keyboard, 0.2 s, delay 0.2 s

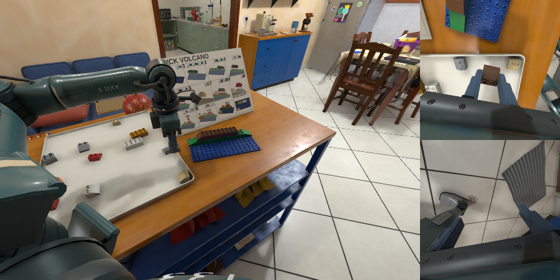R 282 812 -276, -22 90 -37, 21 -33 -92, 110. L -112 340 401, 0 100 -1, 32 -1 -95, 31. Base. Head 30 39. Camera 1293, 0 63 78, 100 0 0

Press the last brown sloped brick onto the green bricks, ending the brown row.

L> d46 w31 e1 x7
